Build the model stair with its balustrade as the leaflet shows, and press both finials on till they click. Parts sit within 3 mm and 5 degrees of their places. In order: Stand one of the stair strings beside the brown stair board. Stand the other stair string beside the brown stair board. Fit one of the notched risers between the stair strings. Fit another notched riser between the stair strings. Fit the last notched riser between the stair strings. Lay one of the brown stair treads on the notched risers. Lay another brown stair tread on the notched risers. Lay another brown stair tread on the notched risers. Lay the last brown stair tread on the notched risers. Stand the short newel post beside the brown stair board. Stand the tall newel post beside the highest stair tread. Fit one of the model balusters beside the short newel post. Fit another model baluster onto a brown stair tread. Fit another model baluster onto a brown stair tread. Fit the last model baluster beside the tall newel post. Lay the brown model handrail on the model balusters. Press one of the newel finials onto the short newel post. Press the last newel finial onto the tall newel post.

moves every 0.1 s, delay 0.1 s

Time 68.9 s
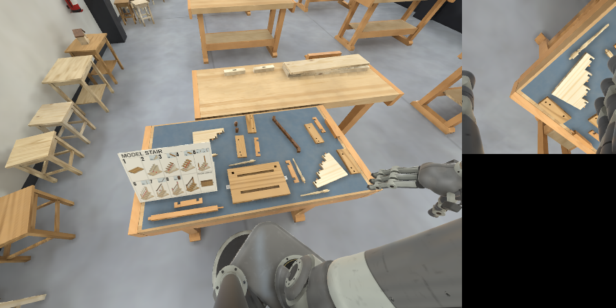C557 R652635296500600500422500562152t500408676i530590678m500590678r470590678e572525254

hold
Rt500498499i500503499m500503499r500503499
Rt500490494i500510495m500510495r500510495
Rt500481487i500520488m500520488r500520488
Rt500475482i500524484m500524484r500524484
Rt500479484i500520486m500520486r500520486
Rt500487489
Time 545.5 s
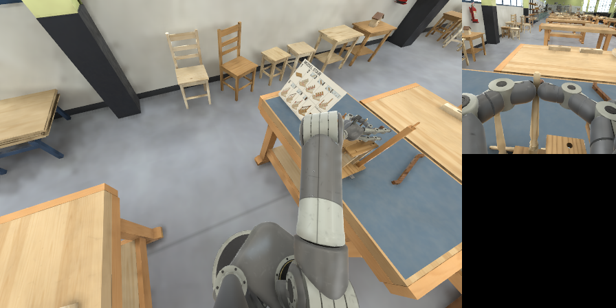C557 R680655401588501547547500412003t500484658i530600674m500510660r470603673e565585324

Rt500496500i500512493m500508500r500511493
Ri500516490m500507500r500515490
Ri500516489r500515490
Ri500514490r500512491
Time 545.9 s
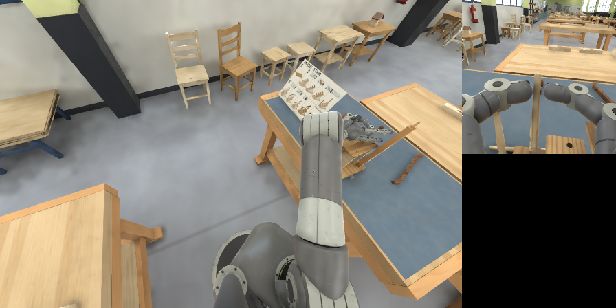C557 R681655401588501547547500412014t500480658i530614665m500517660r470616664e565585324

Ri500510493r500508493
Ri500506495
Rr500503497
Rr500505496
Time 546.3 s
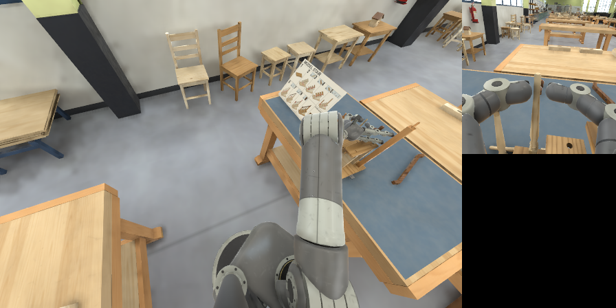C557 R681655401588501547547500412015t500480658i530623658m500518660r470620661e565585324

Ri500501499
Rr500504496
R497498498r500501499
R492495495
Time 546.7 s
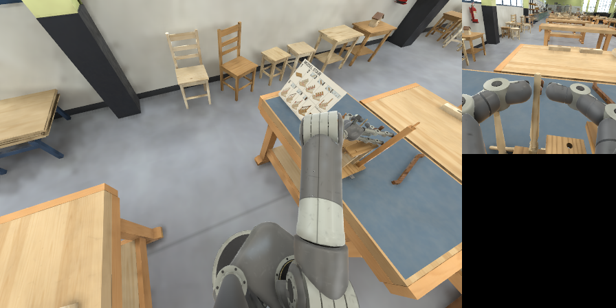C557 R680655401588501547547500412015t500480658i530624657m500518660r470625657e564585324

R484490490e485486496
R475486483e479478493
R470486476e477473490
R469487472e477474489
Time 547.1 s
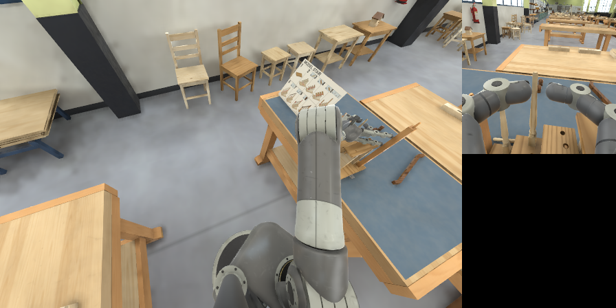C557 R670650394588501548548500412015t500480658i530624657m500518660r470625657e557575321

R470492469
R472496467
R478499471
R486500479
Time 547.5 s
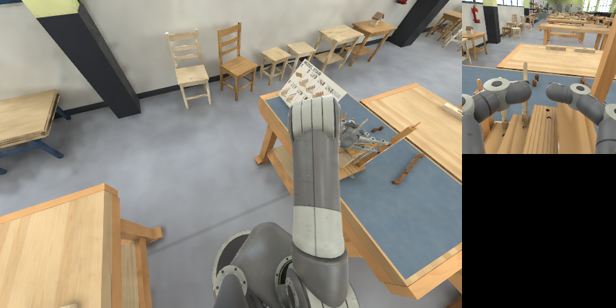C557 R658647380588501548548500412015t500480658i530624657m500518660r470625657e549566316

R493500489
R497500496
hold
hold
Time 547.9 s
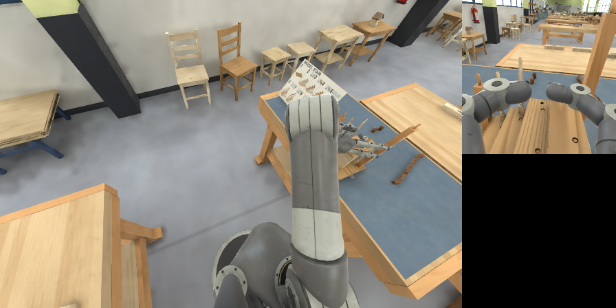C557 R656647377588501548548500412015t500480658i530624657m500518660r470625657e547565315

hold
hold
B500500505
B500500516
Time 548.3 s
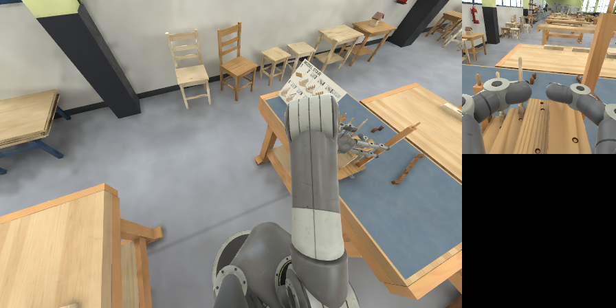C557 R656647377588501547547500412015t500480658i530624657m500518660r470625657e547565316

B500500529
R498500501 B500500541
B500500551
B500500560
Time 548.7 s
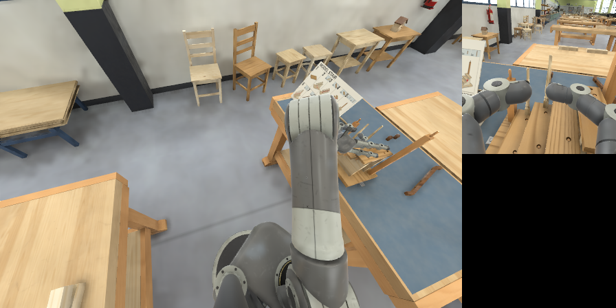C557 R656647377588501548548500412015t500480658i530624657m500518660r470625657e547565316

R499500500 B500500567
R499500500500499500500 B500500572
B500500574
B500500574
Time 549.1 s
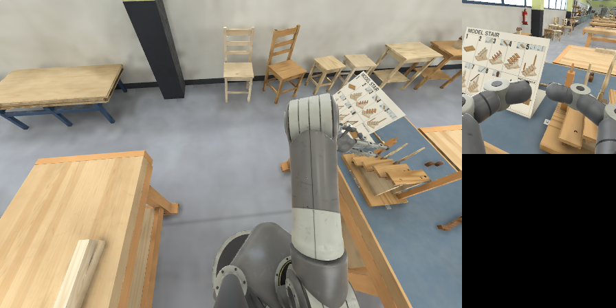C557 R655648378588501548548500412015t500480658i530624657m500518660r470625657e547565315

R500499500 B500500572
B500500567
B500500560
R501500499 B500500552
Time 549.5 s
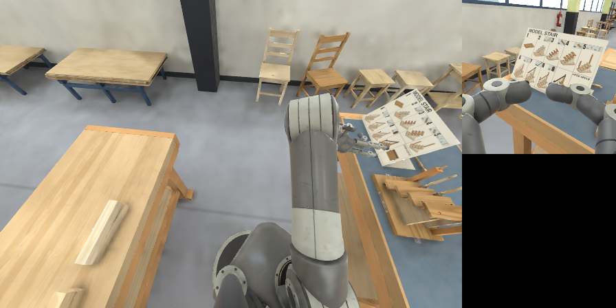C557 R655647378588501548548500412015t500480658i530624657m500518660r470625657e547565315

B500500542
R501500499 B500500530
R502500499 B500500517
R503500498500501500500 B501500506
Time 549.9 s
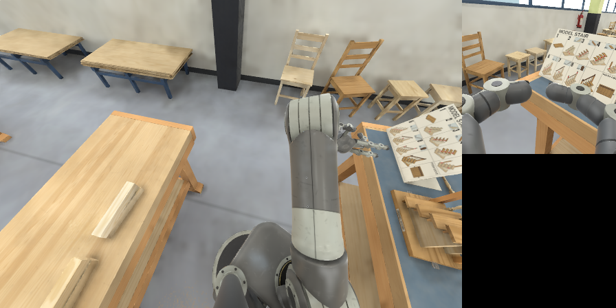C557 R656647377588501548548500412015t500480658i530624657m500518660r470625657e547565315

R502500499 B505500500
B511500499
B518500499
B524500499
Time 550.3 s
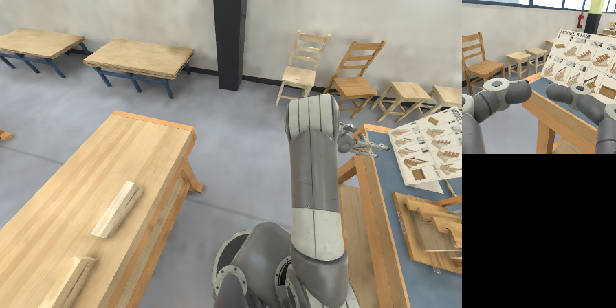C557 R656647377588501547547500412015t500480658i530624657m500518660r470625657e547565316

B530500500
B536500500
B542500500
B548500500
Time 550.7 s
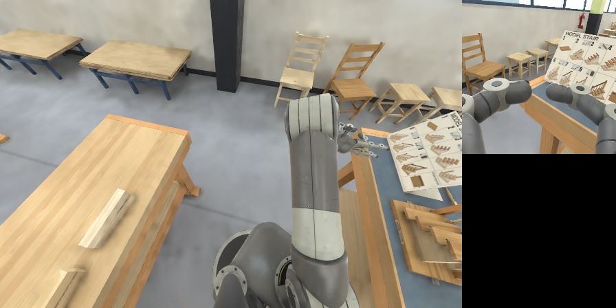C557 R656647377588501547547500412015t500480658i530624657m500518660r470625657e547565316

B552500501
B556500501
B560500501
B564500500
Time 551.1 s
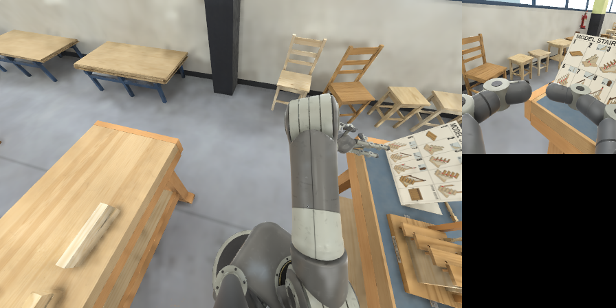C557 R656647377588501547547500412015t500480658i530624657m500518660r470625657e547565316

B567500500
B568500500
B570500501
B571500501
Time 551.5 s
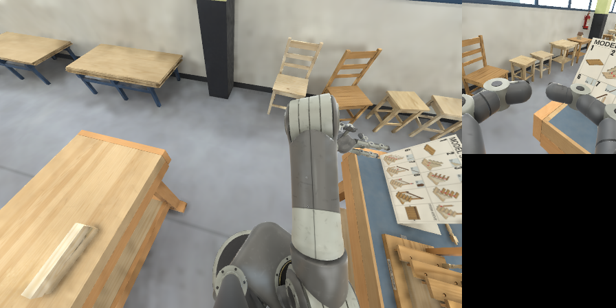C557 R656647377588501547547500412015t500480658i530624657m500518660r470625657e547565316

B572500501
B571500500
B570500500
B569500500
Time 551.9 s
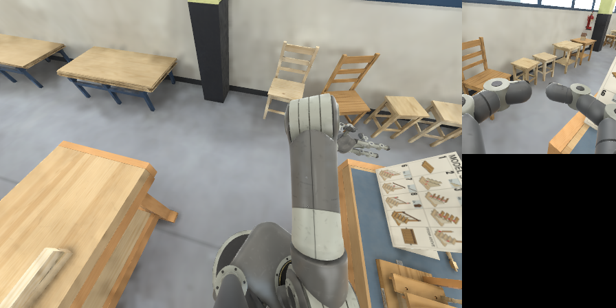C557 R656647377588501547547500412015t500480658i530624657m500518660r470625657e547565316

B567500501
B565500501
B561500501
B557500500
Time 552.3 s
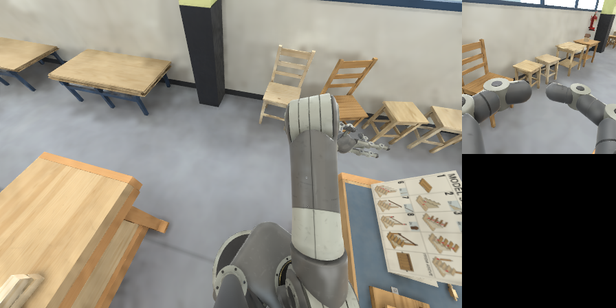C557 R656647377588501547547500412015t500480658i530624657m500518660r470625657e547565315

B553500500
B548500500
B543500500
B538500500
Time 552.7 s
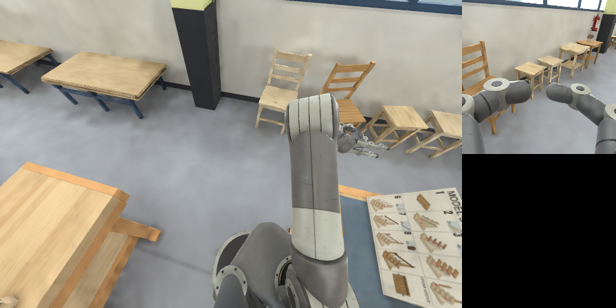C557 R656648377588501547547500412015t500480658i530624657m500518660r470625657e547565315

B532500501
B526500501
B520500500
B513500500
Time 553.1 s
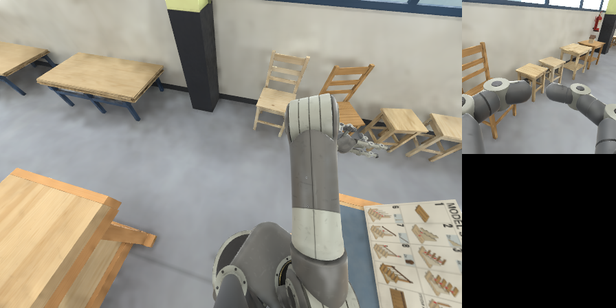C557 R656648377588501547547500412015t500480658i530624657m500518660r470625657e547565315

B506500500
hold
hold
hold
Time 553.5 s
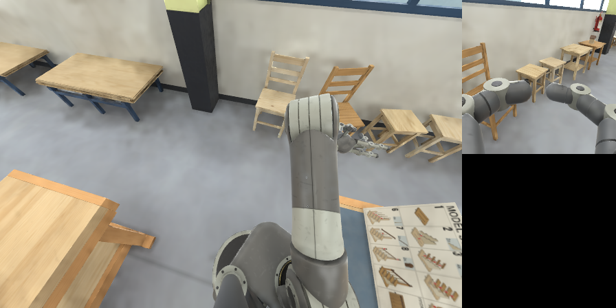C557 R656647377588501547547500412015t500480658i530624657m500518660r470625657e547565316

hold
R506500500501501502500t500496500m500505500
R514500499502501505500
R526499499503502509500m500504500
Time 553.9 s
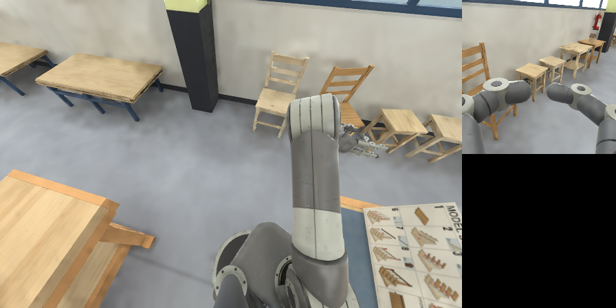C557 R659648377588503546546503411020t500477658i530624657m500521660r470625657e549565315

R537498498504504513500
R548497495506505517500
R555497492507506521500
R559496487507506522500
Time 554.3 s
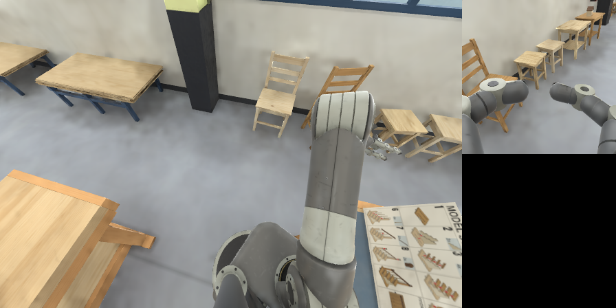C557 R679647375589521540536521409023t500476658i530624657m500523660r470625657e564559310

R559494483507507522500
R557497478506507521500
R555502475506508520500
R553508470506509519500
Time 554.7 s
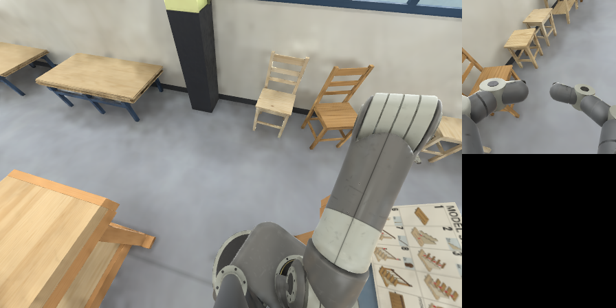C557 R704647366584544533515539409023t500476658i530624657m500523660r470625657e581556303

R549512466506508518500
R547515461506509517500
R546515457506510516500
R542515456505510515500
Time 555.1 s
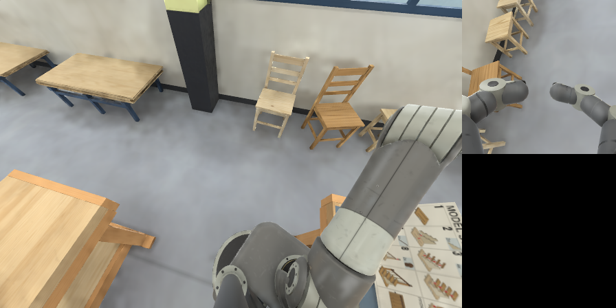C557 R725654349574561527491549413023t500476658i530624657m500523660r470625657e595561300

R540513452505510514500e530517492
R537510448504510513500e532515487
R535507444504511512500
R531506443504511512500
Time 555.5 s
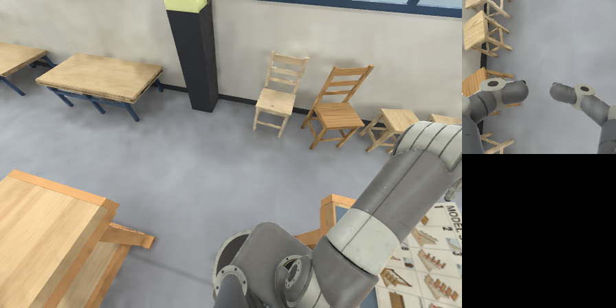C557 R742659327564574520467550420023t500476658i530624657m500523660r470625657e608569295

R528505442504512511500
R526502440504512510500
R523501439503511510500
R519500438503512509500
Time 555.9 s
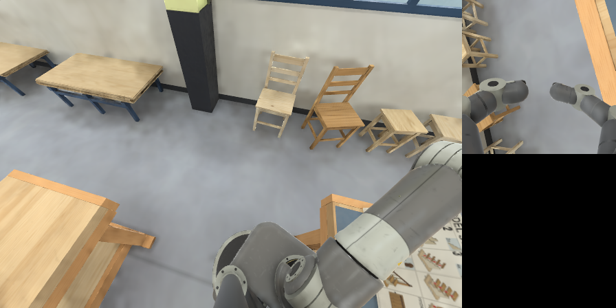C557 R753661300554583513445547431023t500476658i530624657m500523660r470625657e621575286

R516499437503512508500
R513498437503512508500
R512498435503513508500
R509501431502513508500
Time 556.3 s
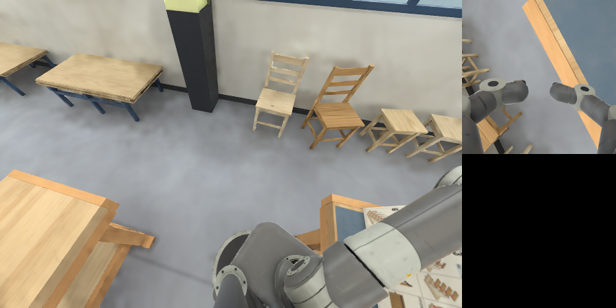C557 R759660271545589508427542446023t500476658i530624657m500523660r470625657e631579274

R506504428502514508500
R503507430503514508500
R500511433503513507500
R497514435502513506500
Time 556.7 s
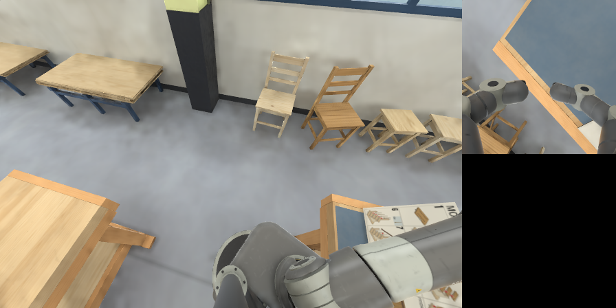C557 R761664240535594503413534465023t500476658i530624657m500523660r470625657e640586258

R495515437502513506500
R492515438502513506500
R490514437502514505500
R487513439502514505500
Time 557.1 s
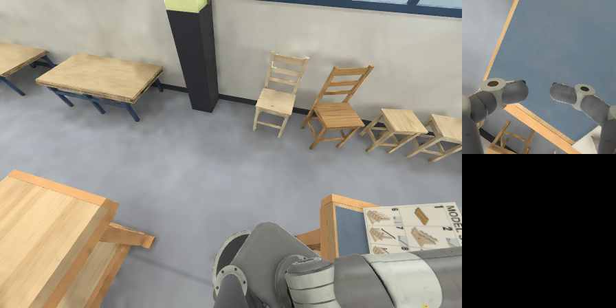C557 R757670212527596499405527485023t500476658i530624657m500523660r470625657e645592243

R485513439502514505500
R484513440501514505500
R481512442501513505500
R479511447502513504500
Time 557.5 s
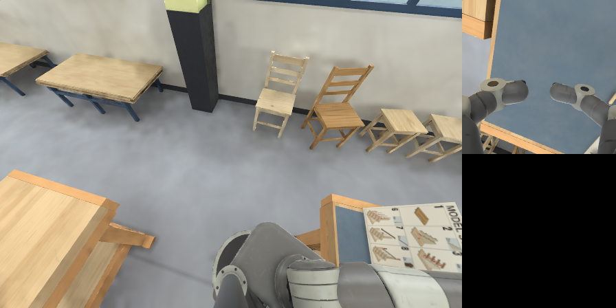C557 R749676186519598497402519506023t500476658i530624657m500523660r470625657e646598228

R477511450502512503500
R474512457501509503500
R471512464501507502500
R468512472500504501500
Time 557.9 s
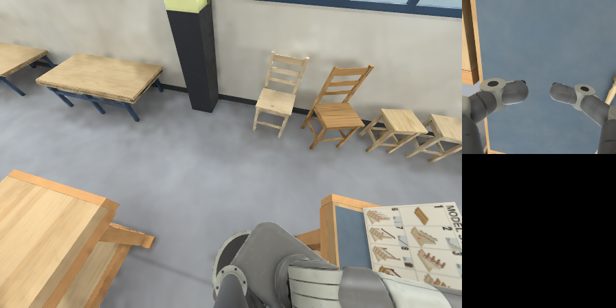C557 R738682166514599497403515521023t500476658i530624657m500523660r470625657e645597220

R464513476500502501500e498486510
R463513480e497485510
R463514482
R462514481
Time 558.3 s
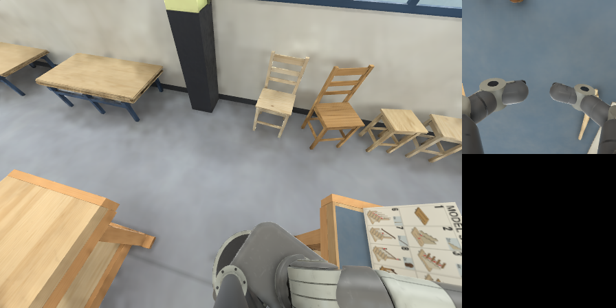C557 R722688156514599497404514523023t500476658i530624657m500523660r470625657e644590224

R462514481
R463514482
R465514483
R470515485
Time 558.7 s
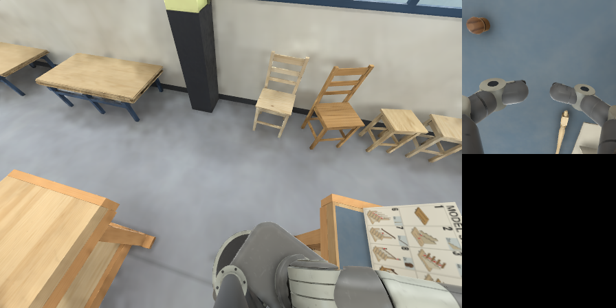C557 R706694148514599497404514523023t500476658i530624657m500523660r470625657e642585222

R475516488
R483515492
R489512495
R495509498
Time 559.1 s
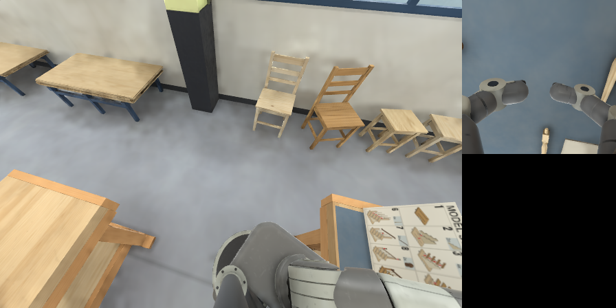C557 R698700144514599497404514523023t500476658i530624657m500523660r470625657e642585220

R498506499
R500502500
hold
hold
R500500500
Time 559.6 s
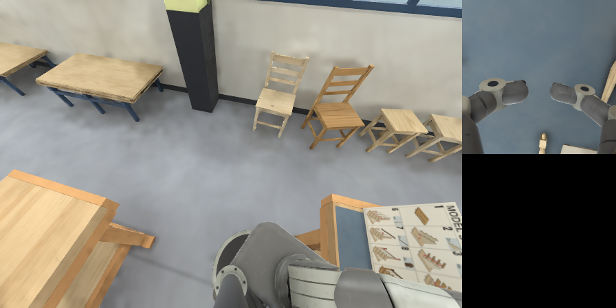C557 R697702144513599497404514523023t500476658i530624657m500523660r470625657e642585219

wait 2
R500504499
R500510498
R500514498
R500516499
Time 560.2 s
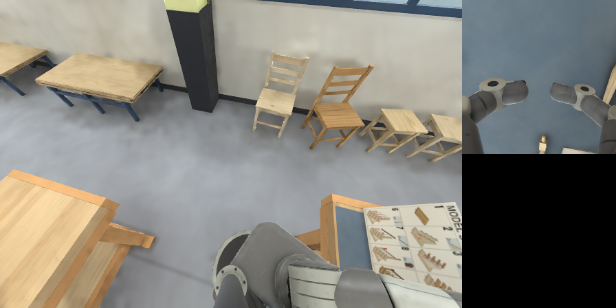C557 R697705143513599497404514523023t500476658i530624657m500523660r470625657e643588218

R501515499
R502514498
R507509497
R514504495
